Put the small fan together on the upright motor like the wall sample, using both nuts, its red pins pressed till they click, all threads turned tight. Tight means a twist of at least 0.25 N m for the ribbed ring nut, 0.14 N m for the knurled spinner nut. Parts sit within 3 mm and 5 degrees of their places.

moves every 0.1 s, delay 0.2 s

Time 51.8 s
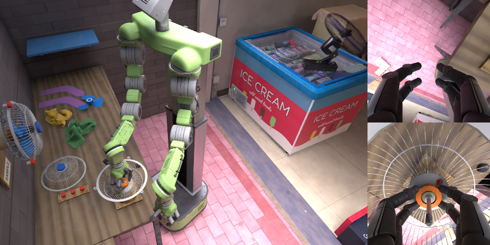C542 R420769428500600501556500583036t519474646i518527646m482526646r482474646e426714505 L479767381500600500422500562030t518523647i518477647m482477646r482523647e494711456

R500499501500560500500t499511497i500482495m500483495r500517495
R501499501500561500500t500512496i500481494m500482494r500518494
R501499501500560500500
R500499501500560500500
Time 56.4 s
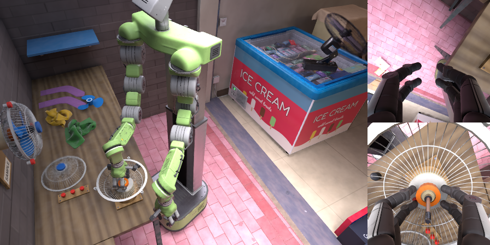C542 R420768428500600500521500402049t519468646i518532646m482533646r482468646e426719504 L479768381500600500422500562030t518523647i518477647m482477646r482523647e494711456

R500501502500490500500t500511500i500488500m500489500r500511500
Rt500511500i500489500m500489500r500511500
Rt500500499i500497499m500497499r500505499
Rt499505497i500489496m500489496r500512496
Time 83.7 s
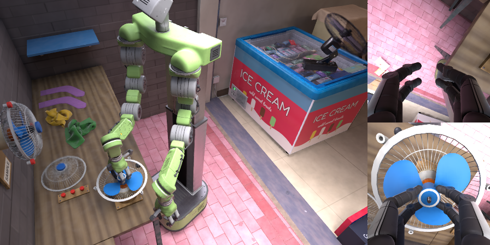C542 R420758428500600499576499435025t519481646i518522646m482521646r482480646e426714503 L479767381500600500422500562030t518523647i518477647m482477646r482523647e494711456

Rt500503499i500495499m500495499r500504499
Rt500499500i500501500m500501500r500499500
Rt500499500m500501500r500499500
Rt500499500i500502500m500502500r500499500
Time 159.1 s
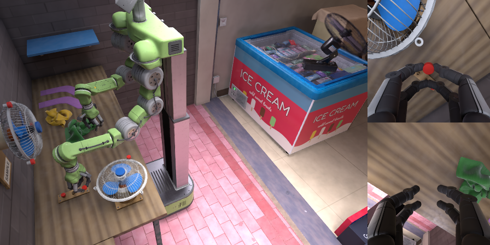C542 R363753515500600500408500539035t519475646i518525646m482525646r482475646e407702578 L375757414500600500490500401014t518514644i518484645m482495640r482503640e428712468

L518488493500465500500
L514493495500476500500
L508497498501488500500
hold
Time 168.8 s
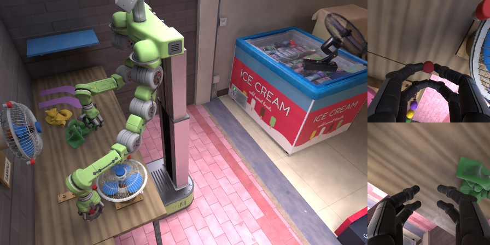C542 R363753515500600500408500539035t519475646i518525646m482525646r482475646e407702578 L406759382499600499568502573014t518514644i518484645m482495640r482504640e435716451

L560479507501495499500
L559482513501495499500
L558487521501495499500
L556492529500495499500t501459470i499557447
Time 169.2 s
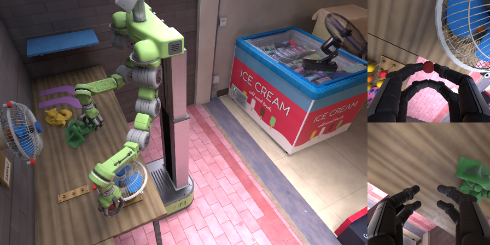C542 R363753515500600500408500539035t519475646i518525646m482525646r482475646e407702578 L430751385499600499563502578014t518514644i518484645m482495640r482504640e446716456

L552498536500495499500
L546502540501495499500
L534504535501496499500
L522505526501497499500i499557446
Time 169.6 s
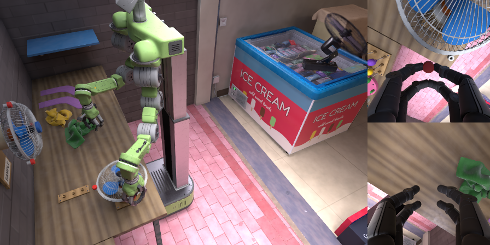C542 R363753516500600500408500539035t519475646i518525646m482525646r482475646e407702578 L451750400499600498557502582014t519514644i518484645m482495640r482504640e454717471

L511504514
hold
hold
hold
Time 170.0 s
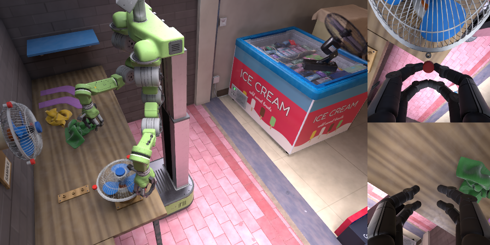C542 R363753515500600500408500539035t519475646i518525646m482525646r482475646e407702578 L455752405499600499555501583014t519514644i518484645m482495640r482504640e456718477

hold
hold
L494504507
L489509510501500499500e498503508
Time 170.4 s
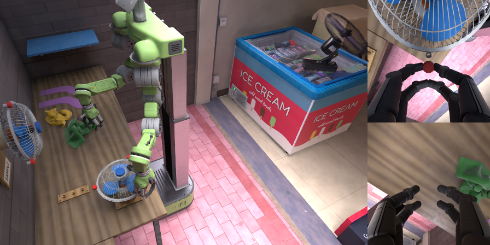C542 R363753515500600500408500539035t519475646i518525646m482525646r482475646e407702578 L455752405500600499555501583014t519514644i518484645m482495640r482504640e456718477

L491512508e498503507
L496512503e500503505
L499512501500500501500e500505503
L501511501e500503504
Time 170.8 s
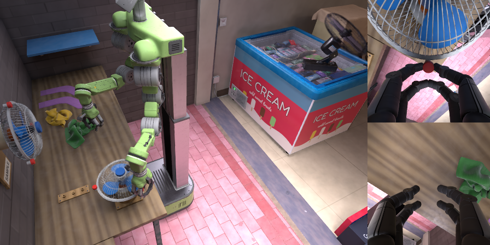C542 R363753516500600500408500539035t519475646i518525646m482525646r482475646e407702578 L451757407501600500555499583014t519514644i518484645m482495640r482504640e455719480

L501513502e500505504
Re500500500 L501513502e500508503
L500512502
Lt500459469i500556449
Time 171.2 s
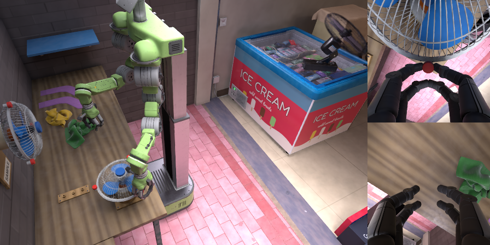C542 R364753516500600500408500539035t519475646i518525646m482525646r482475646e407702578 L451759407499600499555501583014t519514644i518484644m482495640r482504640e455720480

L500509502
hold
L500508502
L500503502
L500499502t500467480i500548466m500536472r500464472
L500499502t500488495i500520493m500514493r500486493
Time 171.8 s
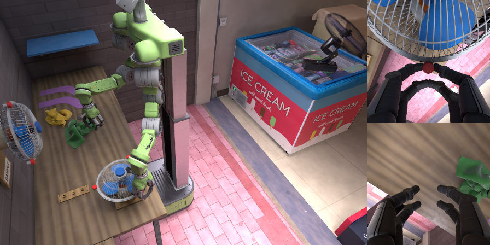C542 R364753516500600500408500539035t519475646i518525646m482525646r482475646e407702578 L451759407499600500555501583014t519514643i518483644m482495640r482504640e455721480

L500499502t500501500i500501500m500501500r500499500
Li500499500m500499500r500500499
Lt500501499i500499499m500499499r500501499
Lt500501499i500499499m500499499r500501499
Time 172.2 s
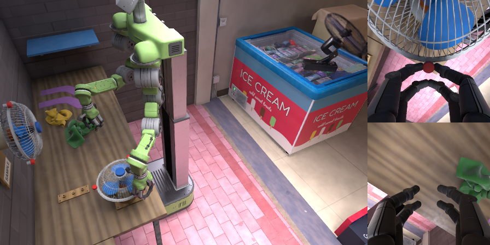C542 R363753515500600500408500539035t519475646i518525646m482525646r482475646e407702578 L451759407499600500555500583018t519516644i518482645m482493642r482506642e455720480

Lt500505500i500496500m500493501r500507501
Lt500508502i500494501m500488503r500513503
Lm500487504r500515504
Lt500503502i500497501m500489504r500512504
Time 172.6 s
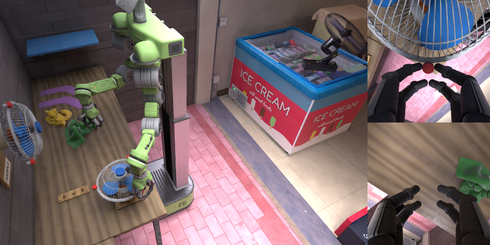C542 R363753515500600500408500539035t519475646i518525646m482525646r482475646e407702578 L451759407500600500555500583030t519523645i518476646m482485643r482515643e455720480

Lt500501501
Lm500496502r500504502
Lr500502501
Lm500498500
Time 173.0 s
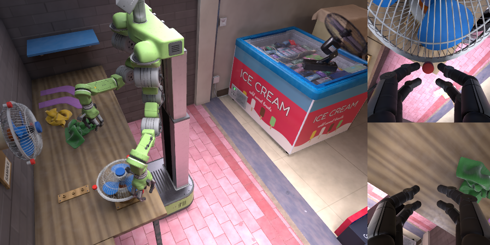C542 R363753515500600500408500539035t519475646i518525646m482525646r482475646e407702578 L451759407500600500555500583034t519525646i518475646m482475647r482525647e455720480

hold
L501497501
Re500501500 L502487501e500487500
L507477499t500501500
L524475494
L543480488
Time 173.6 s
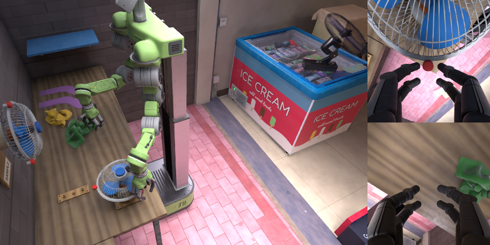C542 R363753515500600500408500539035t519475646i518525646m482525646r482475646e407702578 L453753406500600500555500583035t519525646i518475646m482475646r482525647e455716480

L553483484
L553487484
L543490487
L530493492
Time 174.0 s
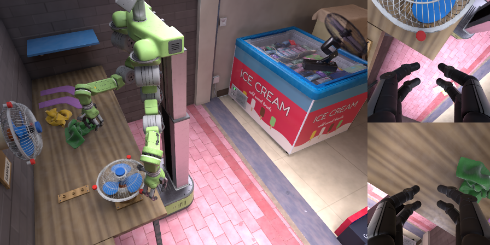C542 R363753516500600500408500539035t519475646i518525646m482525646r482475646e407702578 L472747401499600501555500583035t519526646i518475646m482475646r482525647e460709472

L515496497
hold
hold
hold
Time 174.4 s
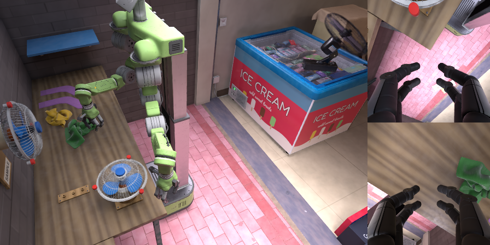C542 R363753515500600500408500539035t519475646i518525646m482525646r482475646e407702578 L480745398500600500555500583035t519526646i518475646m482475646r482525647e463707469

hold
L501499501
hold
hold
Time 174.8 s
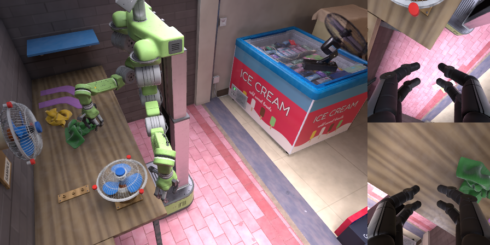C542 R363753515500600500408500539035t519475646i518525646m482525646r482475646e407702578 L480745398500600500555500583035t519526646i518475646m482475646r482525647e463708469

hold
hold
hold
hold
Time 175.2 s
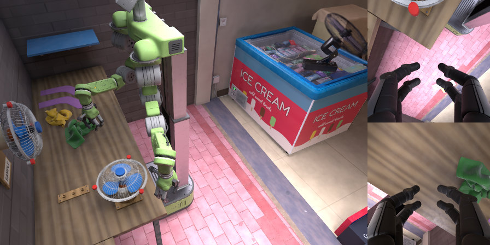C542 R363753515500600500408500539035t519475646i518525646m482525646r482475646e407702578 L480745399500600500555500583035t519526646i518475646m482475646r482525647e463708469

hold
hold
hold
hold
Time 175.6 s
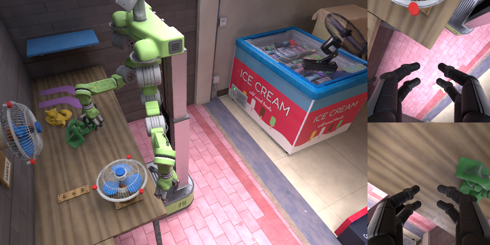C542 R363753515500600500408500539035t519475646i518525646m482525646r482475646e407702578 L480745398500600500555500583035t519526646i518475646m482475646r482525647e463708469

done
